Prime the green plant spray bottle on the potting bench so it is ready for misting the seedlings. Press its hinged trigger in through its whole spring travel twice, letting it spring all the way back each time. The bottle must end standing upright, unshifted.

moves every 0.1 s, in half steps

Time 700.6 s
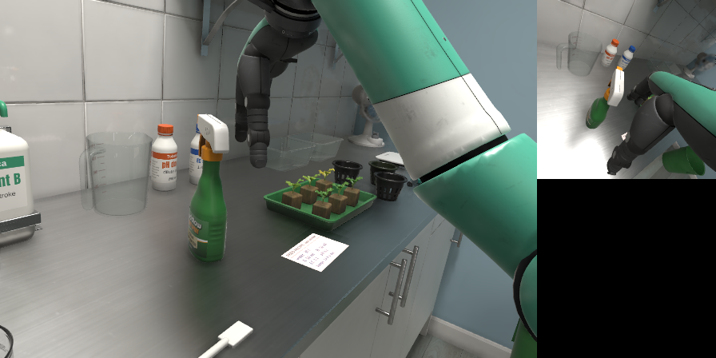C517 R495529380500600500484500599119t521486652i530630654m506630655

hold
Ri499500500m500498500
Ri497500500m500476498
Ri494500500m501446482
Ri493500499m502434454
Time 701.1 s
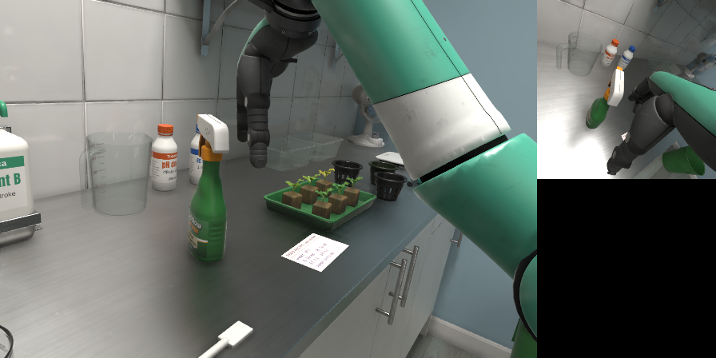C517 R495529380500600500484500599108t521486652i527630653m506601650

Rm502454449
Rm502481465
Rm501495486
Rm500498492
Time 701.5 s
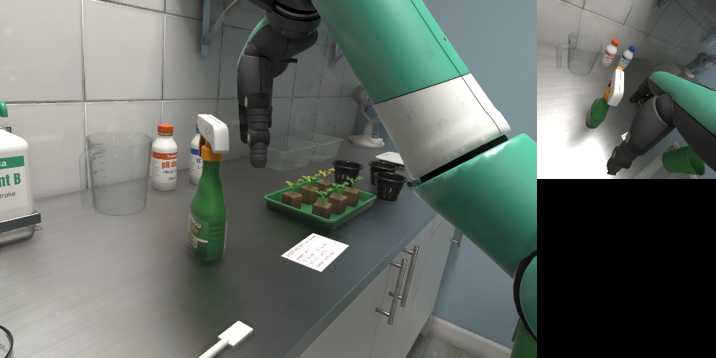C517 R495529380500600500484500599083t521486652i522626654m508554598

Ri499499500m500500494
R507498508497500503500t500504501i499495500
R518496520494502507500i500496500
R527494535489504512500t500506501i500500499
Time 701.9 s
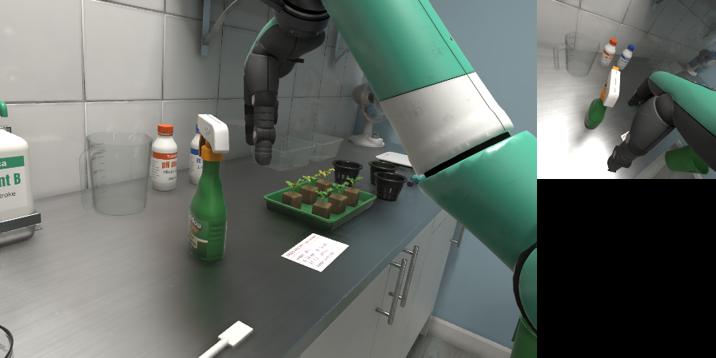C517 R498529383497600497485503599075t521490653i521616656m508555593

R531492546484504517500t500503501i500506499
R527492555481500522500t500510502i500499500m500500498
R518492555480496526500t500503500i500505498m500499500
R507492551477494528500t500505501i500499500m500500499
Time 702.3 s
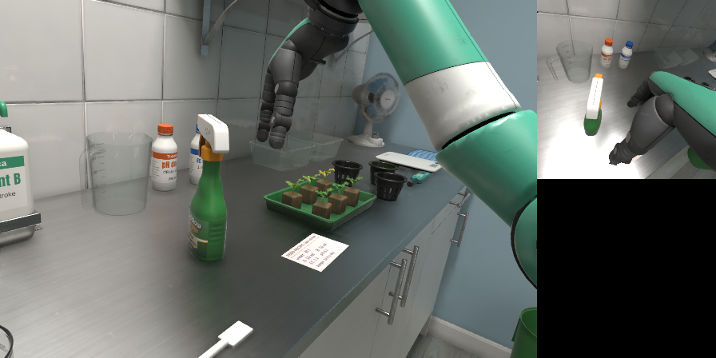C517 R502527394480596482483515597066t522497654i522614657m508554592

R498492547477492528500t500514502i500490501m500500497
R489494541479492528500t500527502i501477501m500500496
R484492535481492529500t500525501i501480500m500500496
R481490533479492528500t501516500i501491499m500500496
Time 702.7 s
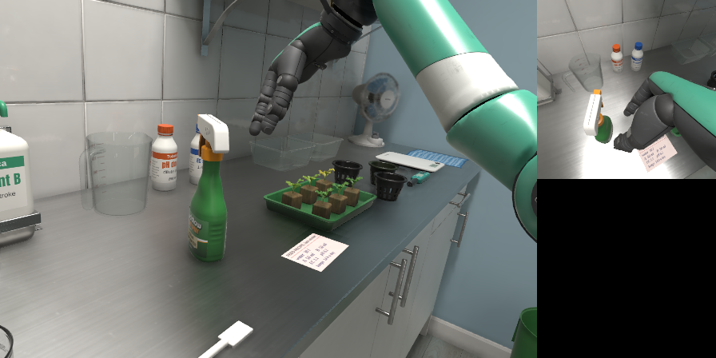C517 R499525401465588467474525593031t522520656i523588659m508554588

R479490530479492528500t500496497i498511497m500500505
R479490528479492528500t500487497i498520497m500500506
R482492525481494529500t499481498i498520497m500500503
R487492524484498525500t500481499i500520498m500500501
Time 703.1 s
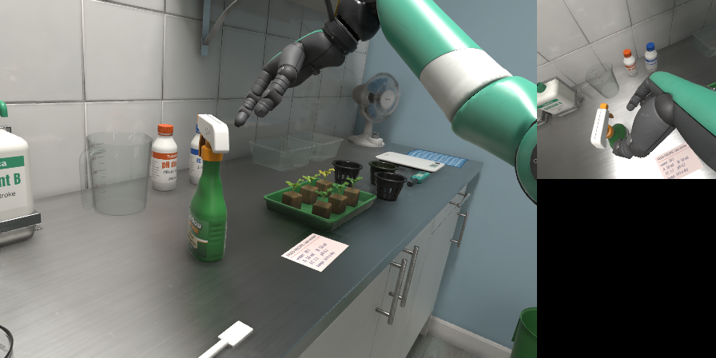C517 R494522407450571450462533586051t521509654i521606656m508554592

R489494520485498521500t500483499i500517498
R492494517488498516500i500511499
R497498512491500512500t500495500
R499498506
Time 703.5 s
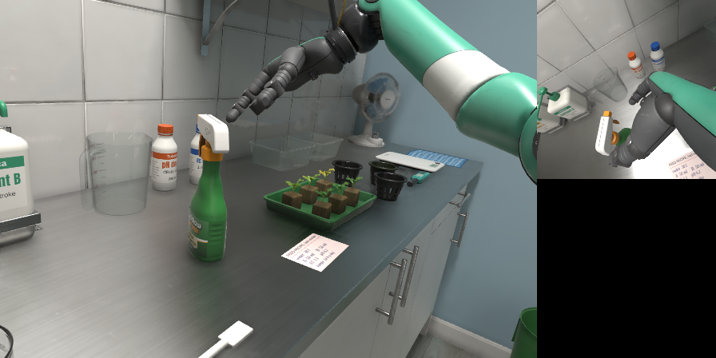C517 R492521410443560444457536583071t521495653i521620655m508554593

R499500504499502504500
hold
R500500500500500500500
hold
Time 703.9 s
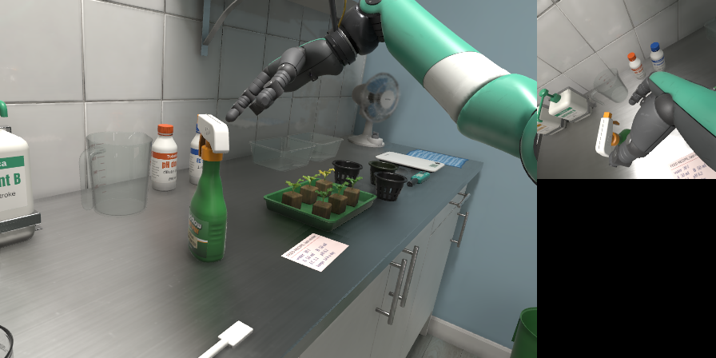C517 R492521410443560444457536583071t521496653i521620655m508554593

R495504495
R490514488
R483522482500498500500
R477530476
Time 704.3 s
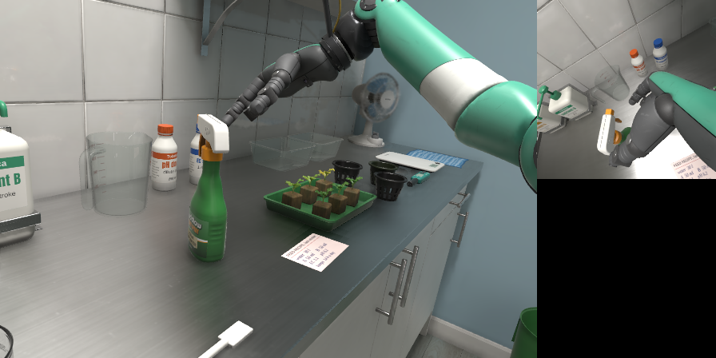C517 R489524408443560444456536582071t521496653i521620655m508554593

R472534471500498500500
R470534469
R474530472
R477526476
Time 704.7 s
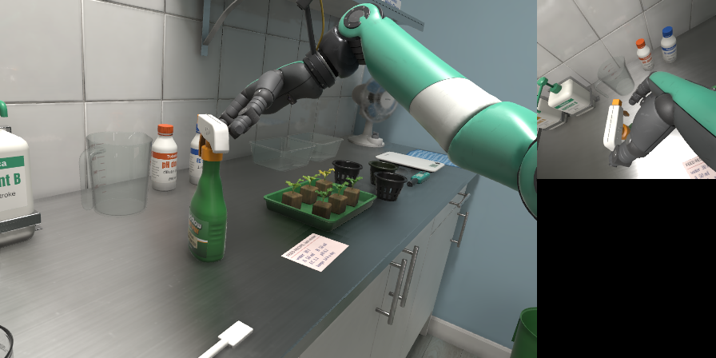C517 R483531401444560443456536582071t521496653i521620655m508554593

R482518482
R485514484
R492508492
hold
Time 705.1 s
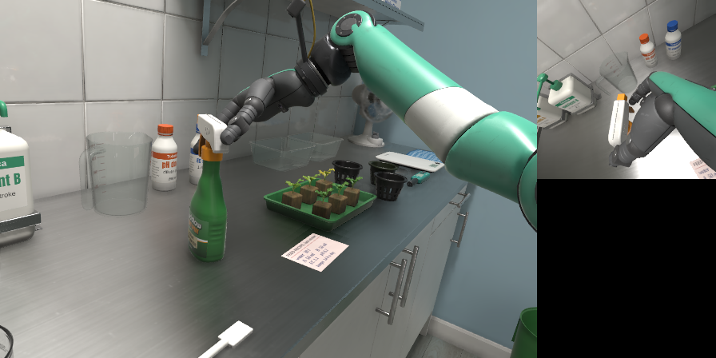C517 R480534399443560443456536582071t521496653i521620655m508554593

hold
R500500500
hold
Rt500503500i500497500
Rt500508500i500492500
Rt500511500i500489500
Rt499511500i500490500
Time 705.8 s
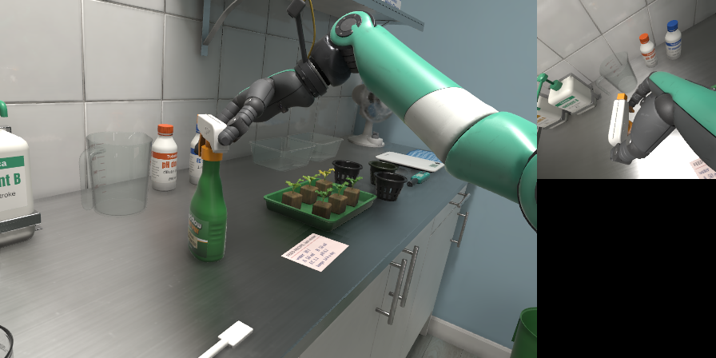C517 R480534398443560443456536582058t522504653i521610655m508554593

R502500498498500500500t499497500i500490500
R502500498497500497500t500504500i501496500
R501500496497500497500t501518500i501486500m500500497
R501500494495500497500t502532499i502477499m500499496
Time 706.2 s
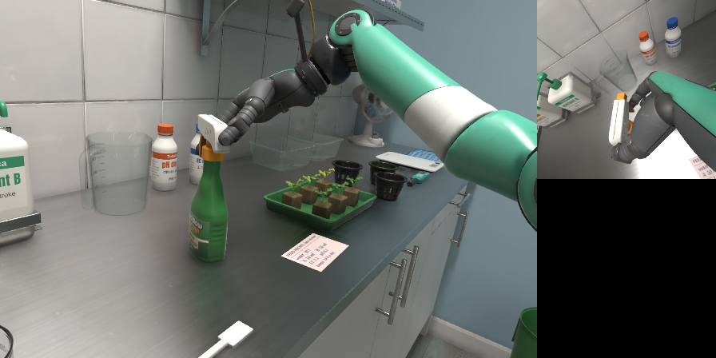C517 R481534398444559442456538581056t521504653i522608655m508554592

R503500497495500497500t502532498i502472498m500500496
R502500498495500497500t501531497i503471497m500500496
R502498498t500529496i504470496m500500496
Rm500500496
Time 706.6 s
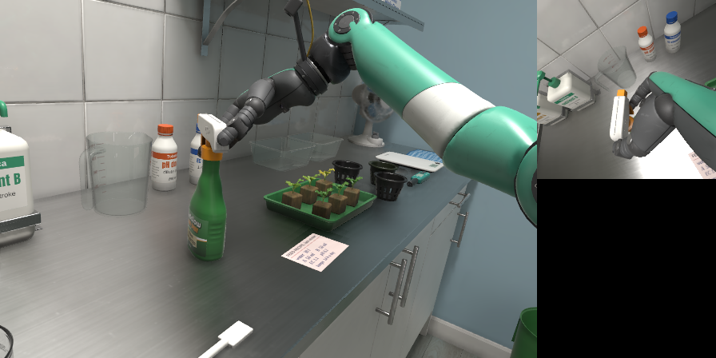C517 R481534397445558440457542580045t522513654i521603655m508554586

Rm500500496
hold
Rt502528496m500500496
Rt501520498i502479498m500500498
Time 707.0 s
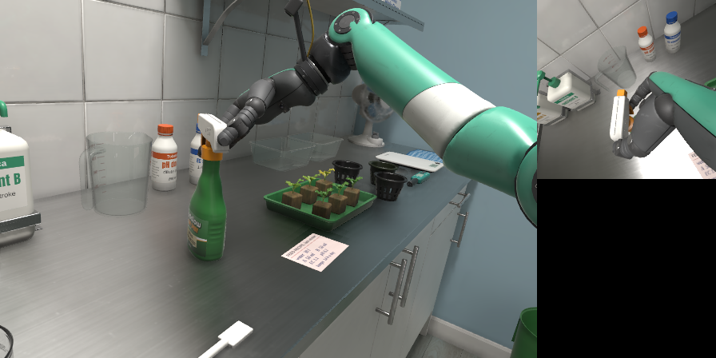C517 R481534397445559440457542580046t522513654i521603655m508554581

R498498502502500502500t500506500i500494500m500500501
R497498505505500503500t500499500i500501500
R497498505507500504500t500499500i500501500m500500502
R499500504507500504500t501500500i500499500
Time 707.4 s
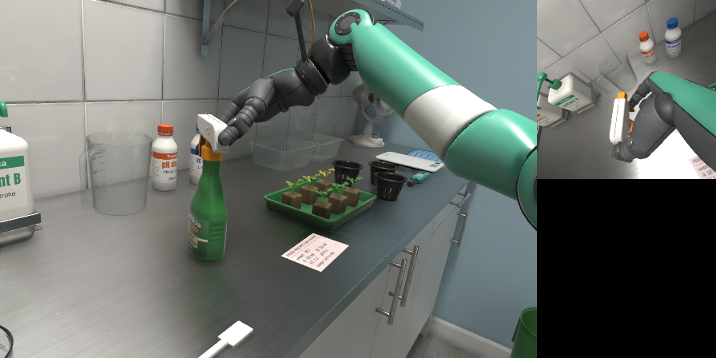C517 R481534398444560442456537582055t521506653i521610655m508554583

R499500504t501502500i500498500
Rt501498500i500502500m500500502
R500500502500500500500t500494500i500508500m500500506
R500500500t500493500i501509500m500500507
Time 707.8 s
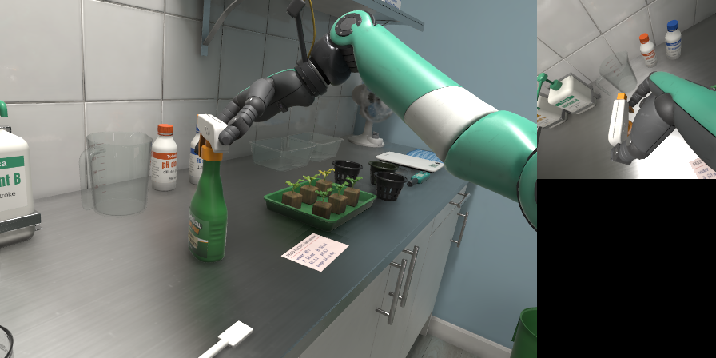C517 R481534399444560443456536582061t522502653i521613655m508554585

Rt499494500i500504500m500500506
Rt500498500m500501504
Rt500504500i500497500m500501503
Rt500510500i500492500
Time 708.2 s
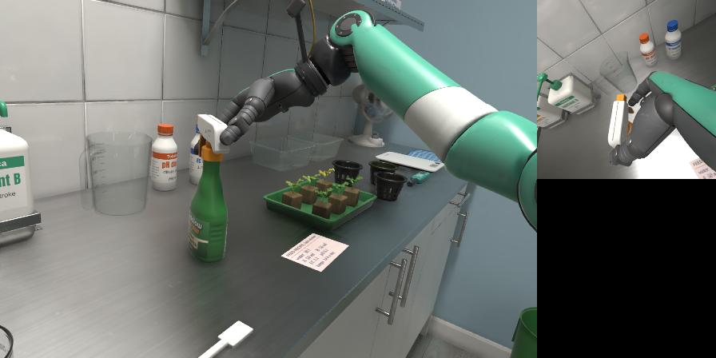C517 R480534399444560443456536582067t521498653i521617655m508554592

R500500500498500500500t500512500i500489500m500500501
R500500500496500499500t500499500i500489500
R500500498497500497500t499500500i500501500
R503500497495500497500t500513500i501491500m500500498
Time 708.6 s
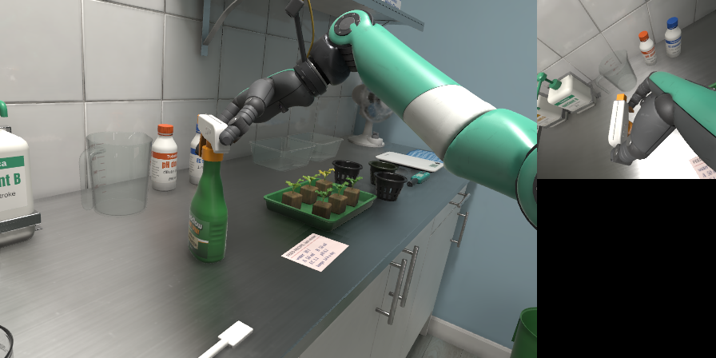C517 R481534398445559442456539581059t521502653i521609655m508555593

R503500495495500497500t502528499i502481499m500499496
R503500497495500497500t503533498i503471498
R501500496m500500496
R500498500498500500500t501530496i503469496m500500496
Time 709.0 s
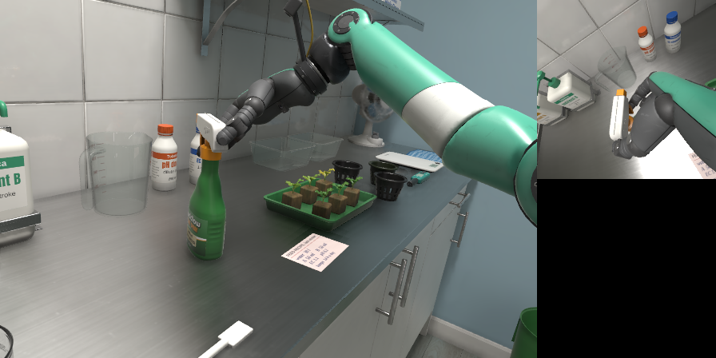C517 R481534397445558440457542580046t523513654i522604655m508554588

Rm500500496
Rt501529496m500500496
Ri504468496m500500496
Rt501520498i503478498m500500498
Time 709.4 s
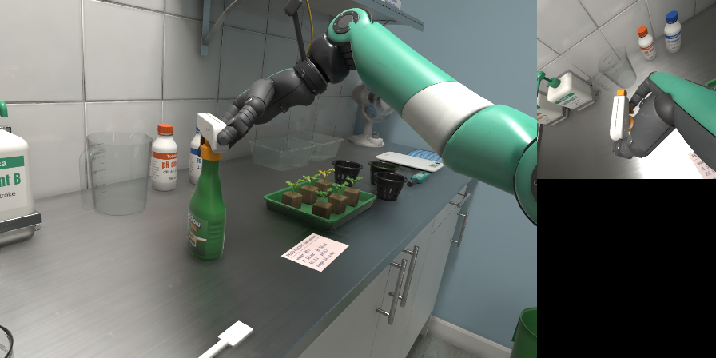C517 R481534397446558440457542580045t522513654i521604655m509554583

R500500502503500503500t501506500i501493500m500500501
R497498505507500504500t500499500i500501500m500500503
R497498505507500504500i500501500
R497500503505500503500t500501500i500499500
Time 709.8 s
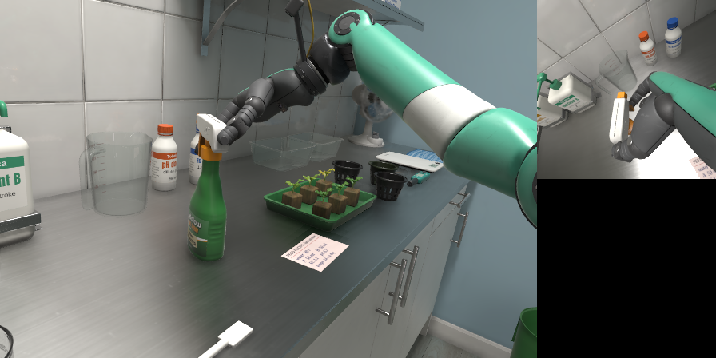C517 R480534398444559442456538581055t521507653i521611654m508554585

R499500504503500503500t501502500i500498500
Rt501498500i500501500m500500502
R500500502502500500500t500492500i500508500m500500504
R502498502t499486500i500515500m500500505
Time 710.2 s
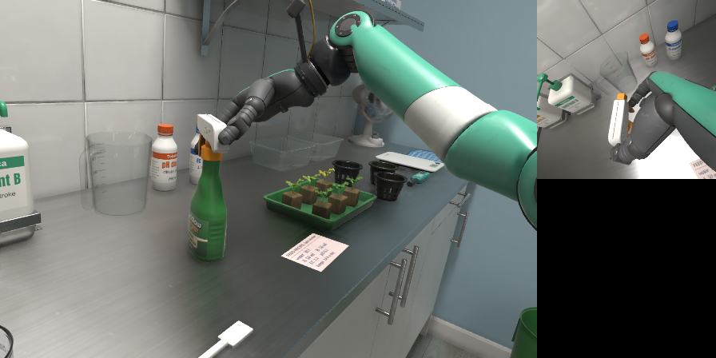C517 R480534399444560443455536582065t522500653i521617655m508554588

R507490508t499481497m500500505
R515482514t500488498i501509498
R522472521t500495499
R527464526
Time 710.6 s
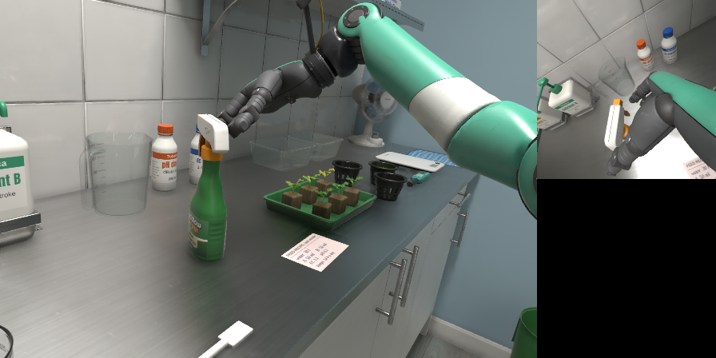C517 R483530402443560443456536582084t521485651i522626654m508554592

R532452532
R533440534
R530436529
R525440524
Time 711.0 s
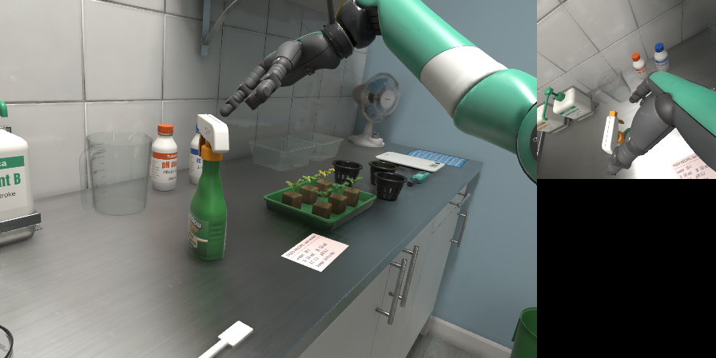C517 R491517409444560443455536582084t521486652i522626654m508554592

R518452518
R512466511
R505482505
R502494502
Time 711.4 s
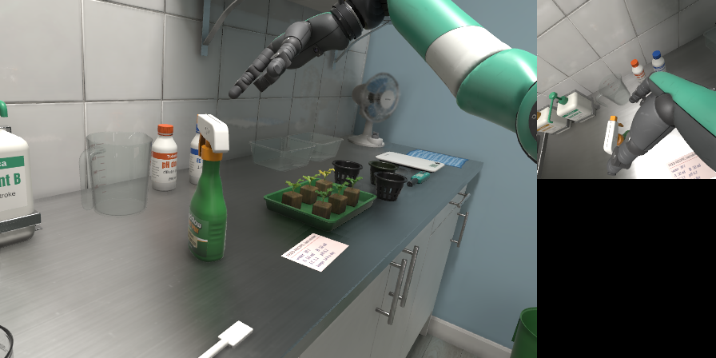C517 R493511412444560443455536582084t521486652i522626654m508554592

hold
hold
hold
hold
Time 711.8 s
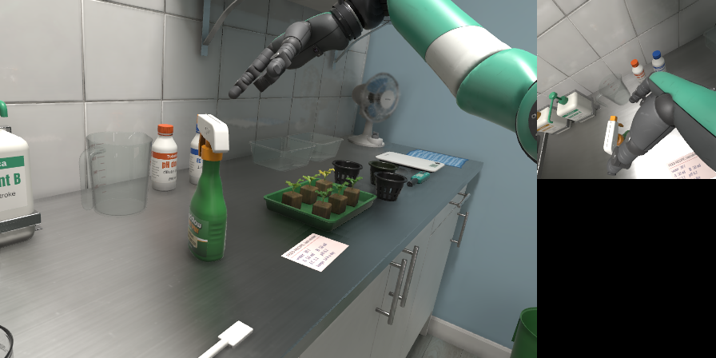C517 R493511412444560443455536582084t521486652i522626654m508554592

hold
hold
hold
hold
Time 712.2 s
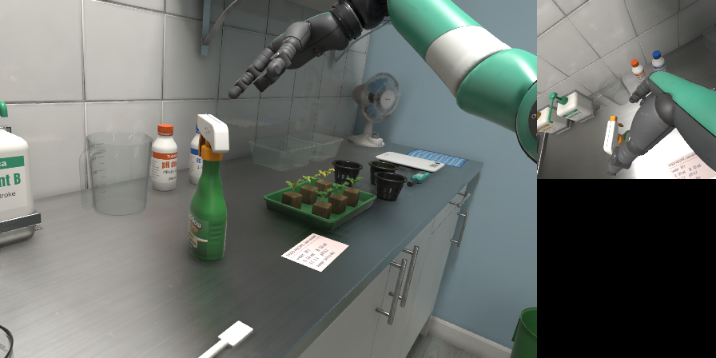C517 R493511412444560443455536582084t521486652i522626654m508554592

done
